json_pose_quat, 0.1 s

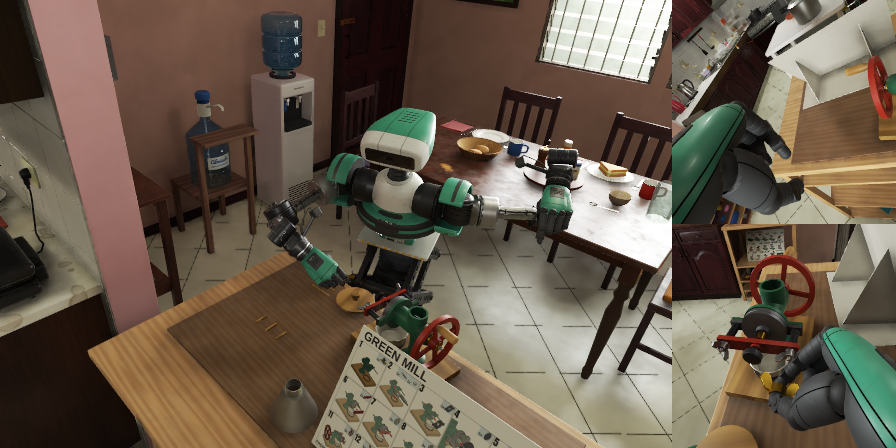R 546 23 192, -56 35 -75, 52 85 1, 0, tips 15 37 124, 16 55 126, 7 45 63, -10 43 56, -22 41 51. L 347 482 369, 23 3 -97, -97 -11 -24, 14, tips 15 -25 125, 15 -64 126, 6 -43 75, -10 -41 66, -22 -39 59. Base. Camera 1529 456 1026, -77 -37 -52, -45 89 4
{"right": {"position": [0.546, 0.023, 0.192], "rotation": [0.337, -0.252, -0.901, -0.102], "gripper": 0.000, "thumb": [0.015, 0.037, 0.124], "index": [0.016, 0.055, 0.126], "middle": [0.007, 0.045, 0.063], "ring": [-0.010, 0.043, 0.056], "little": [-0.022, 0.041, 0.051]}, "left": {"position": [0.347, 0.482, 0.369], "rotation": [0.089, -0.740, 0.662, -0.079], "gripper": 0.014, "thumb": [0.015, -0.025, 0.125], "index": [0.015, -0.064, 0.126], "middle": [0.006, -0.043, 0.075], "ring": [-0.010, -0.041, 0.066], "little": [-0.022, -0.039, 0.059]}, "base": [0.000, 0.000, 0.000]}

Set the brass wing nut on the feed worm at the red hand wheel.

{"right": {"position": [0.525, 0.038, 0.219], "rotation": [0.410, -0.225, -0.875, -0.126], "gripper": 0.001, "thumb": [0.017, 0.048, 0.120], "index": [0.018, 0.042, 0.121], "ring": [-0.011, 0.042, 0.057], "little": [-0.021, 0.041, 0.051]}, "left": {"position": [0.363, 0.439, 0.369], "rotation": [0.069, -0.684, 0.719, -0.104], "gripper": 0.008, "thumb": [0.015, -0.029, 0.125], "index": [0.015, -0.063, 0.126], "middle": [0.005, -0.043, 0.075], "ring": [-0.010, -0.040, 0.066], "little": [-0.021, -0.039, 0.059]}}
